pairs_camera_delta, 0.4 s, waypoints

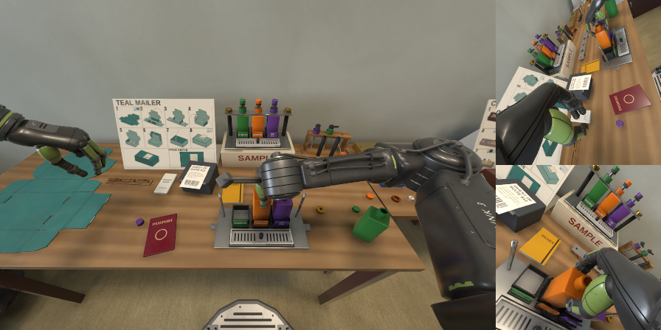R 42 91 495, 1 72 69, 0 -69 72, 44, tips 14 15 124, 24 73 125, 7 74 125, -10 43 56, -22 42 50. L -397 13 414, 0 73 68, -88 32 -34, 14, tips 15 -32 124, 23 -61 126, 7 -61 125, -10 -40 66, -21 -39 59. Base. Head 0 43. Camera 531, 0 -73 -68

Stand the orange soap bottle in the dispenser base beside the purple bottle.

R: position x=+0 y=+13 z=+12 rotation rx=-0.2 ry=-0.5 rz=-0.2 grip=-15 thumb thumb_x=+3 thumb_y=+38 thumb_z=-11 index index_x=-2 index_y=-20 index_z=-5 middle middle_x=-1 middle_y=-19 middle_z=-7 ring ring_x=+0 ring_y=+0 ring_z=+0 little little_x=+0 little_y=+0 little_z=+0 | L: position x=+0 y=+0 z=+0 thumb thumb_x=+0 thumb_y=+0 thumb_z=+0 index index_x=+0 index_y=-1 index_z=+0 middle middle_x=+0 middle_y=-1 middle_z=-1 ring ring_x=+0 ring_y=+0 ring_z=+0 little little_x=+0 little_y=+0 little_z=+0 | base forward=+0 left=+0 turn_left=+0.0 | head pan=+0.1 tilt=+0.0
